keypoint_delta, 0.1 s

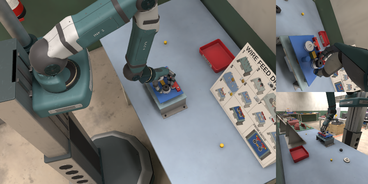R -18 1157 690, 23 95 -23, 72 0 70, 44, tips 15 17 124, 24 76 125, 6 77 125. Base. Camera 2138, -10 86 50, 99 12 0

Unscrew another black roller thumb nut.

R500487500497500497503500503t500500500i500500500m500500500 B500500500
